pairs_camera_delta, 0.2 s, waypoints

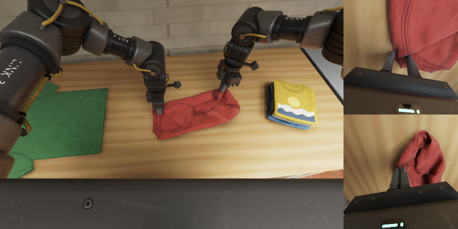R 227 -118 724, 0 50 87, 22 85 -49, 3. L -57 -29 738, 0 49 87, 11 87 -49, 32. Base. Head 0 60. Camera 642, 0 -50 -87

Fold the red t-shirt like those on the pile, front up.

R: position x=+0 y=+0 z=+0 rotation rx=+0.0 ry=+0.0 rz=+0.1 grip=-1 | L: position x=+0 y=+3 z=+0 rotation rx=-0.1 ry=+0.0 rz=+0.0 grip=-5 | base forward=+0 left=+0 turn_left=+0.0 | head pan=-0.2 tilt=-0.1
